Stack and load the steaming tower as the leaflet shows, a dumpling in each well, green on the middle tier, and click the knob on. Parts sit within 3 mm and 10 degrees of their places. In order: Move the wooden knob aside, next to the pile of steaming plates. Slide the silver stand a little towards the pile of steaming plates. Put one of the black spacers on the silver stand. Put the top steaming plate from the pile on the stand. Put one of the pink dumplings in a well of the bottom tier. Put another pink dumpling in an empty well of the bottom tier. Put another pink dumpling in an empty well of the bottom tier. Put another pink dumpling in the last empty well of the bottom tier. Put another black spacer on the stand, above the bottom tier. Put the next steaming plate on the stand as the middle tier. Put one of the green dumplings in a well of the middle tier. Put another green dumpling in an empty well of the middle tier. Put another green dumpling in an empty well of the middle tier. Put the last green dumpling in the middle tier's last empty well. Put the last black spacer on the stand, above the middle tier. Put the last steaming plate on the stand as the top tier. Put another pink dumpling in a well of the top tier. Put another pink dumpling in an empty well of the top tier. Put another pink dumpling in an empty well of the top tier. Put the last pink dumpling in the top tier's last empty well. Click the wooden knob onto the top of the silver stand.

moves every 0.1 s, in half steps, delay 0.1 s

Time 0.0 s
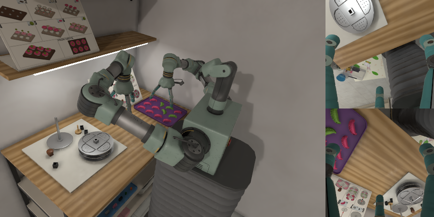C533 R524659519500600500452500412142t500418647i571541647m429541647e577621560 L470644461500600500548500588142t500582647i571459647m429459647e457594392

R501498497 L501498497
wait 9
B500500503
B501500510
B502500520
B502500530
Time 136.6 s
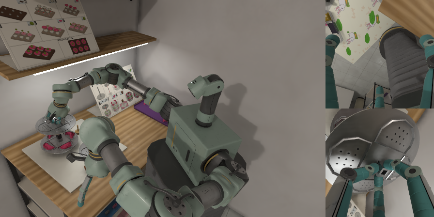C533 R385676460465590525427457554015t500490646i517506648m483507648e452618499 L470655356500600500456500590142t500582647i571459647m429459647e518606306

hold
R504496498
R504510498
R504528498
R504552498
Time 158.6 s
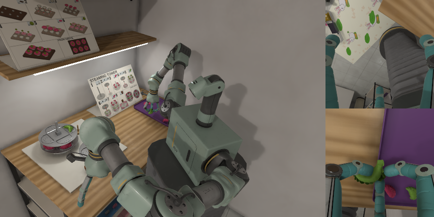C533 R502709551500600501586499551019t500481632i514509632m486508632e533588535 L470655356500600500456500590142t500582647i571459647m429459647e518606306

R382474373498526501500e388474469
R383476375498526501500e394484469
R383476375499526503500e395490466
R383476375501526502500e396496463
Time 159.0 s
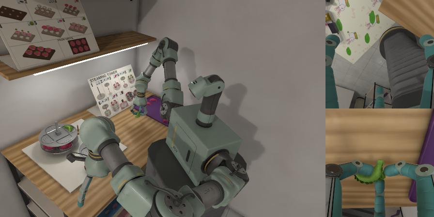C533 R484705533500600501592499540019t500480633i514509633m486508632e519585531 L470655356500600500456500590142t500582647i571459647m429459647e518606306

R382476373501526502500e397502461
R382474373499526503500e399508460
R380474374499526503500
R380474374499526503500
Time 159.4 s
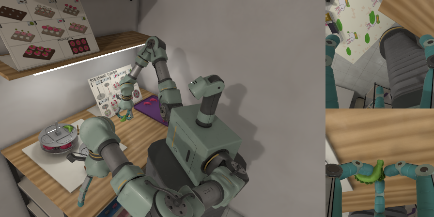C533 R464702513500600502597499526019t500480633i514509633m486508632e501584525 L470655356500600500456500590142t500582647i571459647m429459647e518606306

R381476376499526503500
R380476374499526503500
R378476375497526503500
R378476375496524502500e401520411
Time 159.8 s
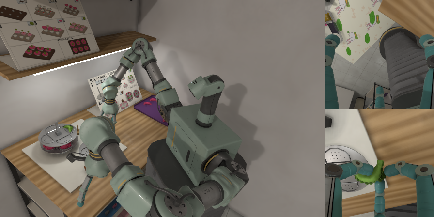C533 R444698493500600502599500511019t500480633i514509633m486508632e485586516 L470655356500600500456500590142t500582647i571459647m429459647e518606306

R378478375496524502500e404526403
R377480376498524501500e406540406
R378484379498524501500e410556417
R382488388496524502500e415566422
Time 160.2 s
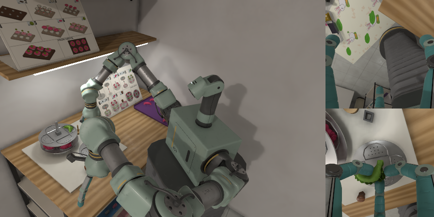C533 R423695474500600502600500497019t500480633i514509633m486508632e469590501 L470655356500600500456500590142t500582647i571459647m429459647e518606306

R395496402496520502500e426564422
R411506419496516502500
R437518443498512501500
R463528466
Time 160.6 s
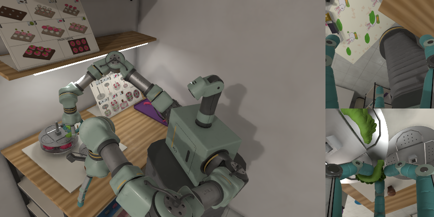C533 R404695457501600501599500485019t500480633i514509633m486508632e456599489 L470655356500600500456500590142t500582647i571459647m429459647e518606306

R484528483
hold
R502506499
hold
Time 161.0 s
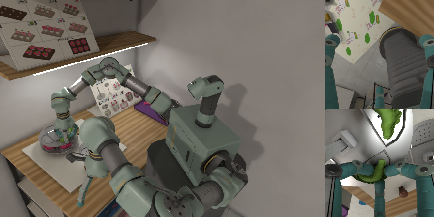C533 R399699453501600500598499482019t500480633i514509633m486508632e452604483 L470655356500600500456500590142t500582647i571459647m429459647e518606306

hold
hold
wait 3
R504496500
hold
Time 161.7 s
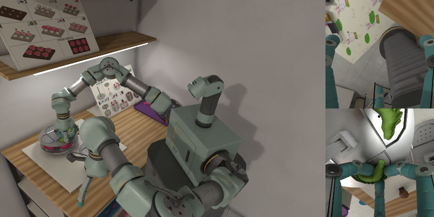C533 R399700453500600500598500482019t500480633i514509633m486508632e452604484 L470655356500600500456500590142t500582647i571459647m429459647e518606306

hold
Ri501500500m499501501
Rt500495500i505503500m494503501
Rt500490500i510506500m489506500
Rt500489501i511506500m489507500
